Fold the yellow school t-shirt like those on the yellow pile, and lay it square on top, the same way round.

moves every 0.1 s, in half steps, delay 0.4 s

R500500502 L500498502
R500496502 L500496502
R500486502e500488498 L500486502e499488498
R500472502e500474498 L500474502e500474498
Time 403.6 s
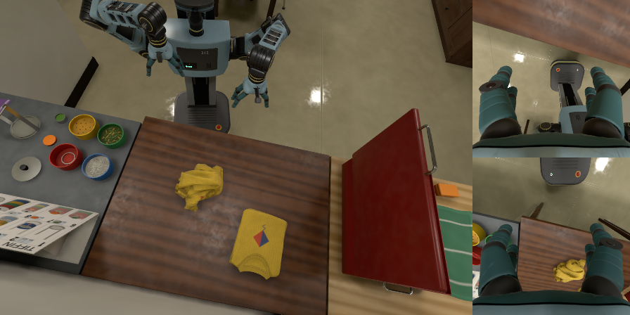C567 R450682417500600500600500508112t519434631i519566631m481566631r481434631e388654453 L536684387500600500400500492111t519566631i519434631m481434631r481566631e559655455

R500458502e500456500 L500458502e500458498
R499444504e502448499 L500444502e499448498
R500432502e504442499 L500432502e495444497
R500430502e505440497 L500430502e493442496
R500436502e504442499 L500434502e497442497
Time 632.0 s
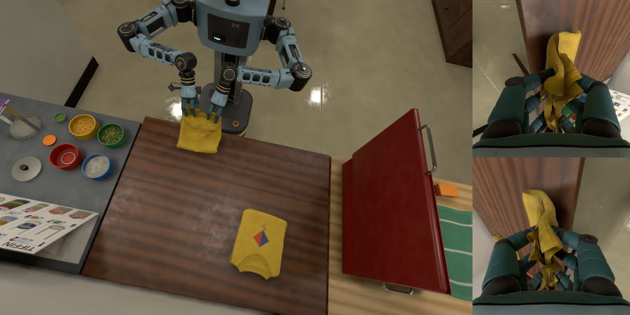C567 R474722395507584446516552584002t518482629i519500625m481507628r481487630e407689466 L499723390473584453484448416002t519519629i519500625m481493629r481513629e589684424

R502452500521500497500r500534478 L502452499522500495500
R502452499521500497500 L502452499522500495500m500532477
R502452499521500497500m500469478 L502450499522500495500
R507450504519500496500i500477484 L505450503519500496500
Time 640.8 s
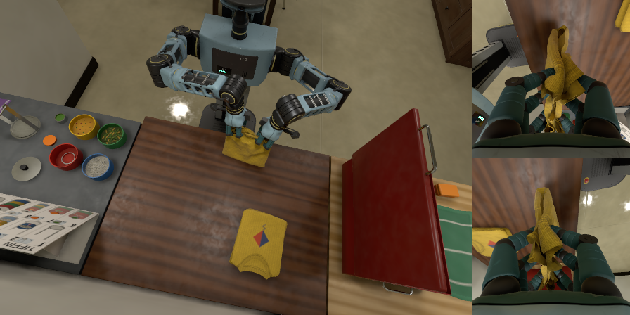C567 R524687352517598495531500595002t518482629i519501626m481507629r481488629e455660394 L548687345484598506468500405002t519518629i519500625m481492630r481512629e613663383

B553517507
B550515507
B545514506
B541513506
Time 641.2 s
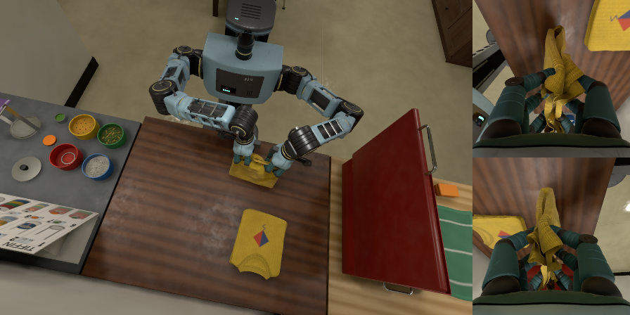C567 R531687326517598495529500596002t518482629i519501626m481507629r481488629e461660366 L555687319483598505471500404002t519518629i519500625m481492630r481512629e620663360

B535512505
B529510504
B523507503
B517505502
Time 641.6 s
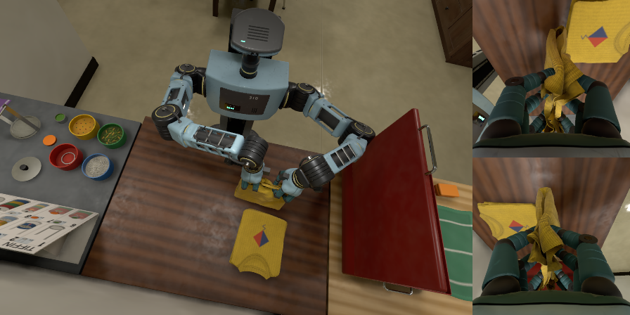C567 R537687305517598495527500596002t518482629i519501626m481507629r481488629e466660344 L561687298483598505472500404002t519518629i519500625m481492630r481512629e625663340

B510503501
hold
hold
hold
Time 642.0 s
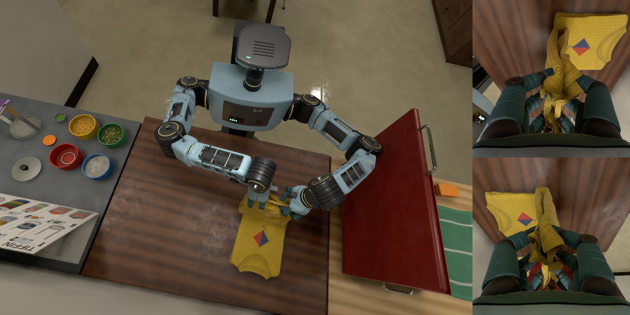C567 R542687292517598496526500596002t518482629i519501626m481507629r481488629e470660330 L566687285483598505474500404002t519518629i519500625m481492630r481512629e629663328

hold
hold
hold
hold
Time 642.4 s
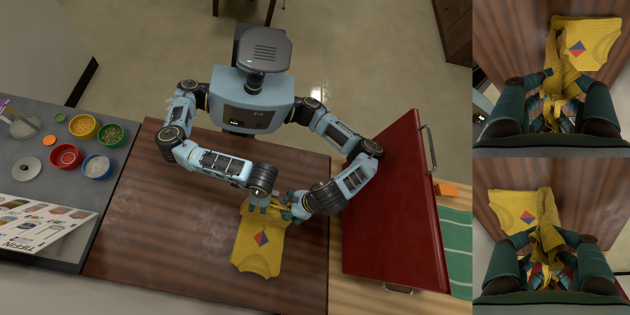C567 R542687289517598495526500597002t518482629i519501626m481507629r481488629e470660327 L566687283483598505474500404002t519518629i519500625m481492630r481512629e630663325

hold
hold
hold
hold
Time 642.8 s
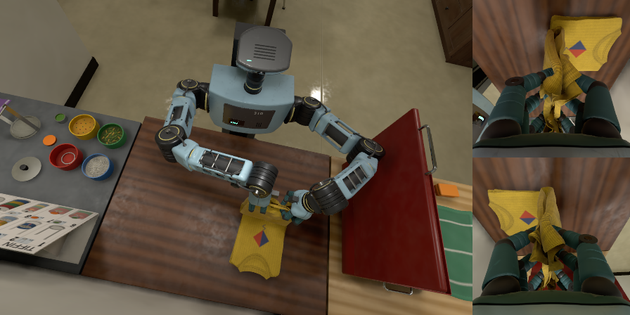C567 R542687289517598496526500597002t518482629i519501626m481507629r481488629e471660327 L566687283483598505474500403002t519518629i519500625m481492630r481512629e629663325

hold
hold
hold
hold
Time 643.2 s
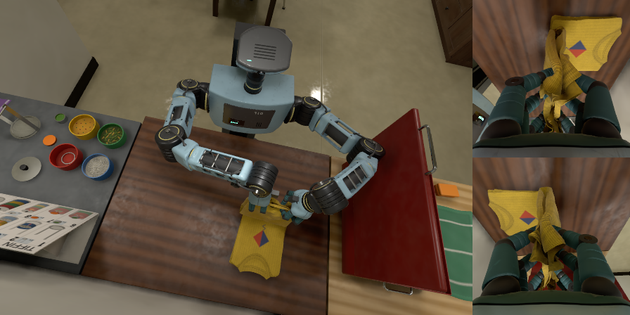C567 R542687289517598495526500597002t518482629i519501626m481507629r481488629e471660327 L566687283483598505474500404002t519518629i519500625m481492630r481512629e630663325

hold
hold
hold
hold
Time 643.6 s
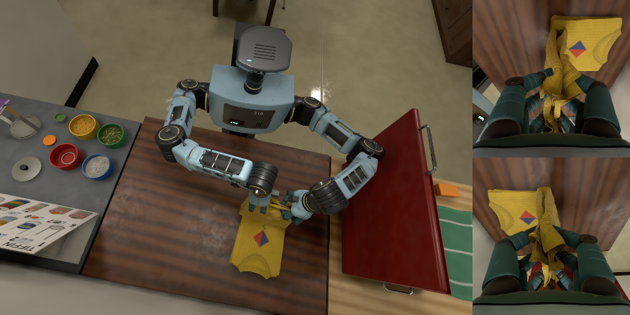C567 R542687289517598495526500597002t518482629i519501626m481507629r481488629e471660327 L566687283483598505474500404002t519518629i519500625m481492630r481512629e630663325

hold
hold
hold
hold
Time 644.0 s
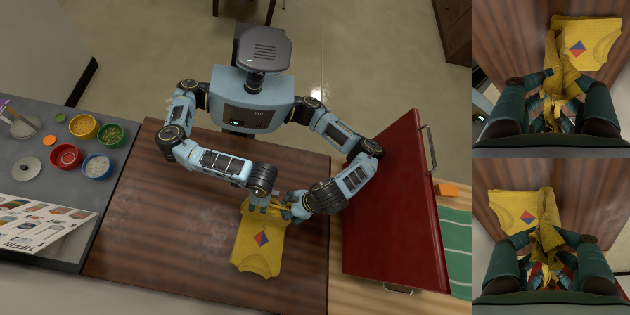C567 R542687289517598495526500597002t518482629i519501626m481507629r481488629e471660327 L566687283483598505474500404002t519518629i519500625m481492630r481512629e630663325

hold
hold
hold
hold
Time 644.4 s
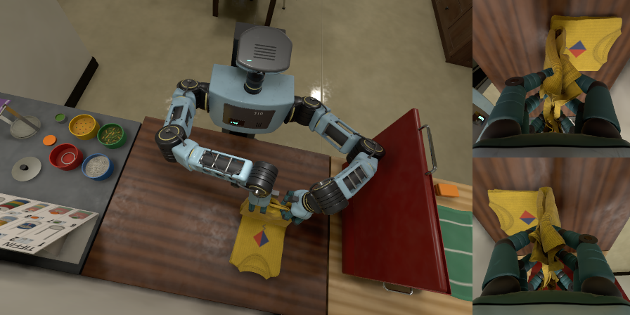C567 R542687289517598495526500597002t518482629i519501626m481507629r481488629e471660327 L566687283483598505474500404002t519518629i519500625m481492630r481512629e630663325

hold
hold
hold
hold
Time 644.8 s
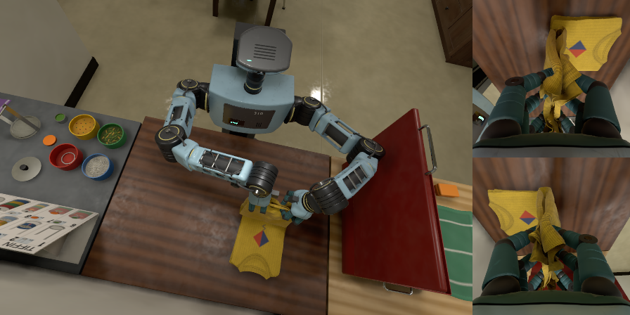C567 R542687289517598495526500597002t518482629i519501626m481507629r481488629e471660327 L566687283483598505474500404002t519518629i519500625m481492630r481512629e630663325

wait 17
R503502505 L503502505
R508506508 L509506506
R514510509 L514508509
R516510510 L518510510
R516510510 L518510510
R516510510 L516510510
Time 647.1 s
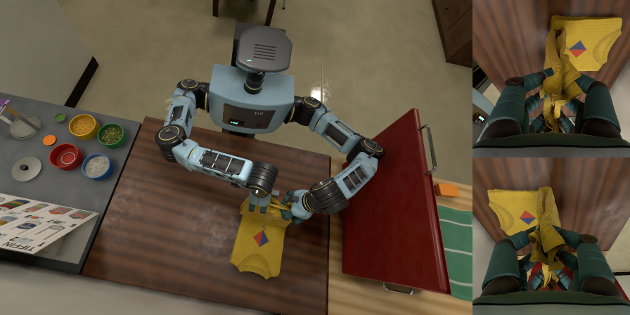C567 R543687289517598495526500597002t518482629i519501626m481507629r481488629e471660327 L567687283483598505474500403002t519518629i519500625m481492630r481512629e630663325

R516510512 L516510510
R516510512 L516510510
R512514509 L512512509
R507518506 L507516506
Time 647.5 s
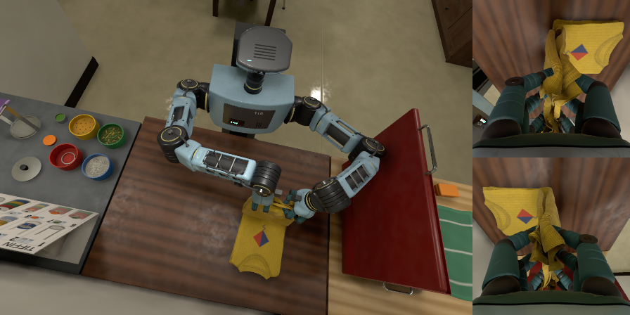C567 R545689291517598495526500597002t518482629i519501626m481507629r481488629e472661327 L570689284483598504474500403002t519518629i519500625m481492630r481512629e632665327

R503520503 L503520503
R500520502 L501522502
R500520502 L501522502
R501520504 L501520502
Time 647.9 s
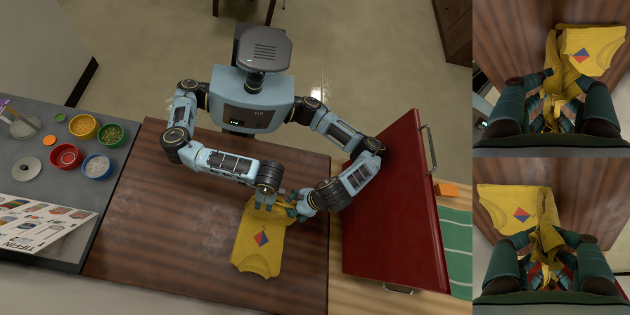C567 R548691292517598495526500597002t518482629i519501626m481507629r481488629e474662326 L572691285483598504474500404002t519518629i519500625m481492630r481512629e635666328

R501514504 L501512502
hold
hold
hold
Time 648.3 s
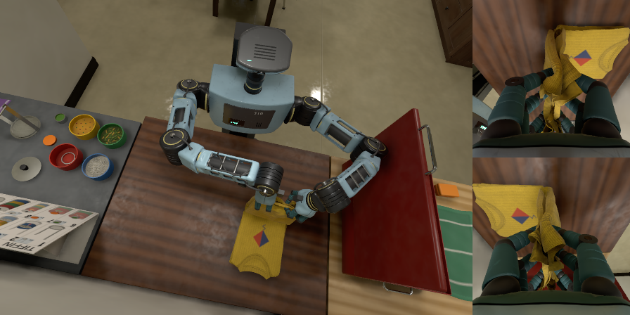C567 R549695292517598495526500597002t518482629i519501626m481507629r481488629e473664326 L573695285483598505474500404002t519518629i519500625m481492630r481512629e636668329

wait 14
R496502493 L496502493
R492504482 L493504484500498500500
R490506473 L491506475
R491506469 L492506472
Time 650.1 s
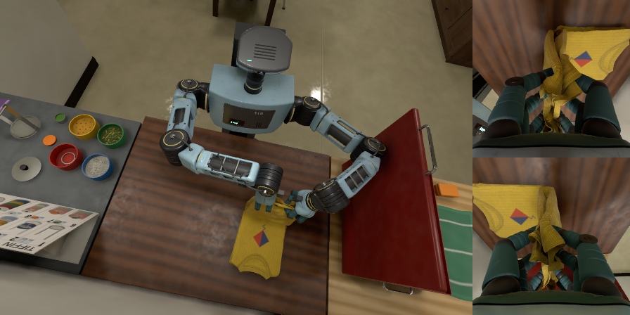C567 R549696292517598495526500597002t518482629i519501626m481507629r481488629e473664325 L573696285483598505474500404002t519518629i519500625m481492630r481512629e637668329

R491506469 L490506471
R490506471 L490506471
R492508473 L492508473
R491510475 L491510475
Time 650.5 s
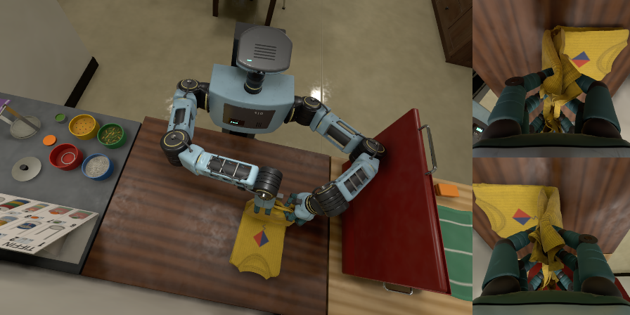C567 R548697289517598496526500597002t518482629i519501626m481507629r481488629e474665325 L572697283483598505475500403002t519518629i519500625m481492630r481512629e636669328

R491512477 L493512478
R491512477 L493512478
R490512479 L492514480
R492512480 L493512478
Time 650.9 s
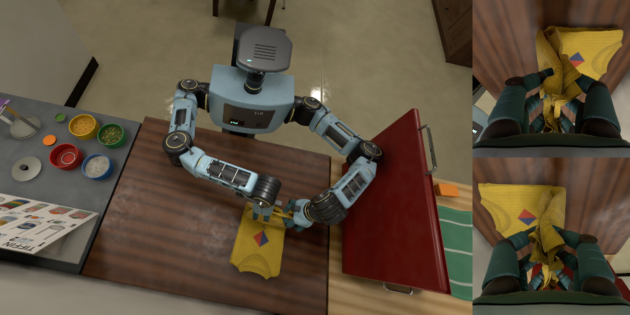C567 R547699284517598496526500597002t518482629i519501626m481507629r481488629e475666325 L571698278483598505475500403002t519518629i519500625m481492630r481512629e633669326

R492512480 L492512480
R492512480 L493512478
R493512478e508500502 L493512478
R493512478 L493512478
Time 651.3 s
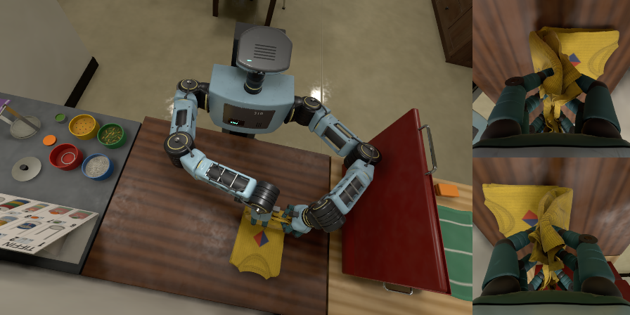C567 R546701280517598496526500597002t518482629i519501626m481507629r481488629e476667325 L570701274483598505475500403002t519518629i519500625m481492630r481512629e630669324

R491512477 L490512479
R490512479 L492512480
R490514479498500500500 L492514480498500500500
R492516482496500501500 L492516480
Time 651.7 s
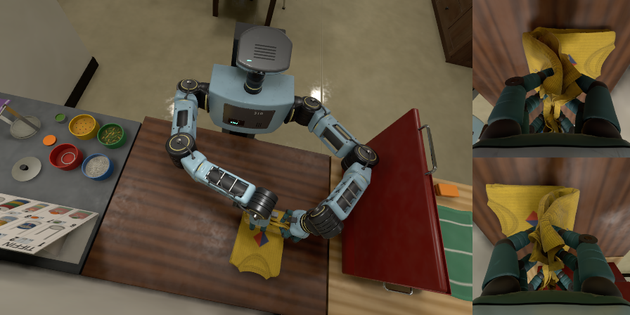C567 R545703276517598496526500597002t518482629i519501626m481507629r481488629e477668324 L569703270483598505475500403002t519518629i519500625m481492630r481512629e628670322

R494518482 L494518482496500499500
R494520482 L494518482496500501500
R492520482496500501500 L494518482496500501500
R492518482 L492518482
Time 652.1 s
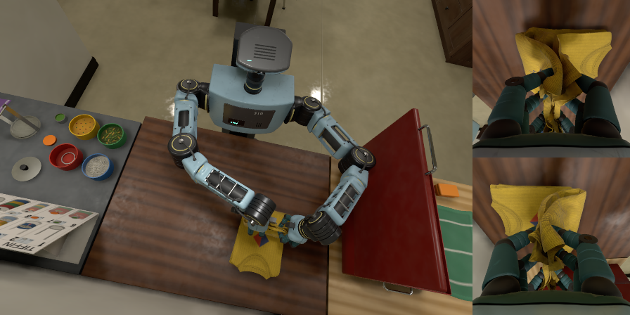C567 R544705272517598495526500597002t518482629i519501626m481507629r481488629e478668324 L568705266483598505475500403002t519518629i519500625m481492630r481512629e625670321

R491518484 L492520482496500499500
R491518484496500499500 L494518482
R492518482 L494518482496500501500
R492518482496500501500 L494518482
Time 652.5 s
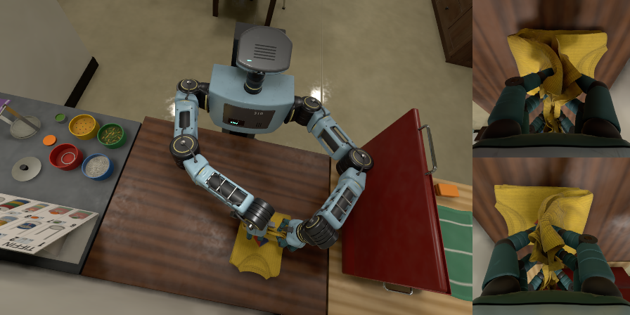C567 R543709269516598494526502597002t518482629i519501626m481507629r481488629e479670324 L567708263483598503475498403002t519518629i519500625m481492630r481512629e624672320

R494520482 L494518482496500501500
R493518484496500501500 L493518484
R494512488 L494512488
hold
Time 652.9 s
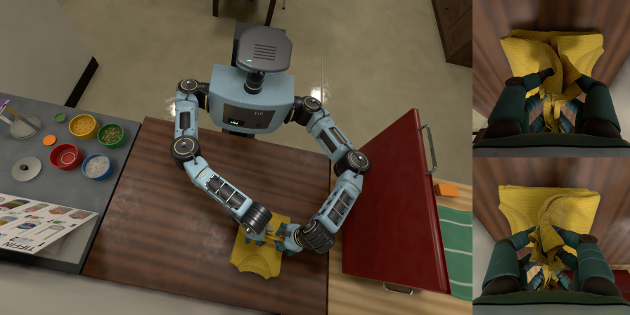C567 R542712265516598492526504597002t518482629i519501626m481507629r481488629e480671324 L566712259483598501475497403002t519518629i519500625m481492630r481512629e622673318

hold
hold
hold
hold
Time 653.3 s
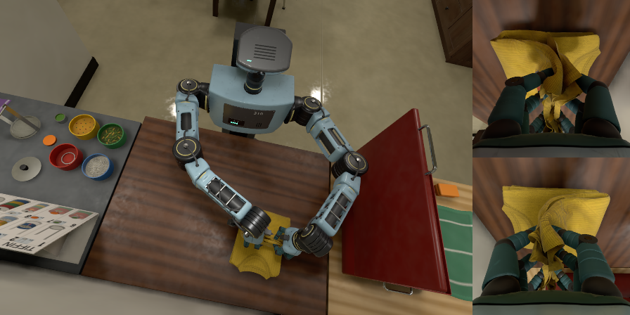C567 R541715263516598490526505596002t518482629i519501626m481507629r481488629e481673324 L566715256482598500475495403002t519518629i519500625m481492630r481512629e620674318

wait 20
R497500505 L497498503
R496500509 L496498507 B502500502
R494500515 L493498513500502500500 B505499504
R491500521500502500500 L492500519 B509498505
R488500524502504500500 L489500522500504500500 B511498506
R485498529 L486500525500504500500 B513498508
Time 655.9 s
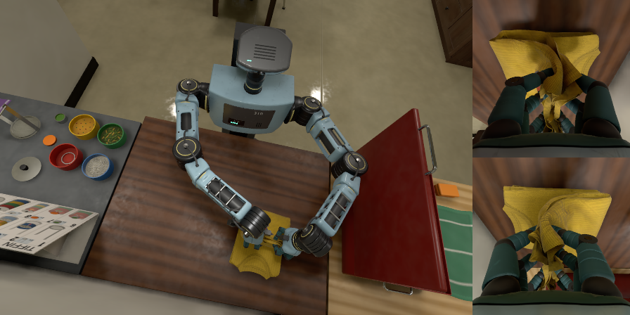C567 R541715262516598490526506596002t518482629i519501626m481507629r481488629e481673324 L565715256482598500475495403002t519518629i519500625m481492630r481512629e620674317

R486498536500504500500 L485498531500506500500 B514498510
R485498540500504500500 L484498535 B515498510
R483500539500506500500e461496501 L482498535500506500500 B515498510
R483498539 L482498535 B515498509
